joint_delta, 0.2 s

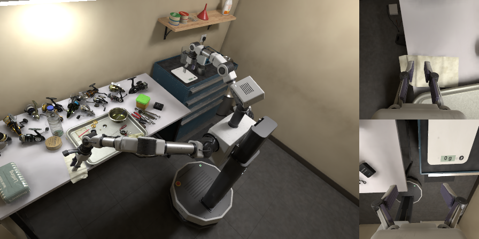R joints 134 0 47 0 -87 0, 679 -247 1000, 0 0 -100, 0 -100 0, 96. L joints 139 60 60 -74 -52 -115, 493 839 804, 10 48 -87, 98 -19 0, 25. Torso joints 458. Camera -225 1028 1940, 40 -60 -70, -69 -70 21

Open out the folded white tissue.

L454481500510535523500
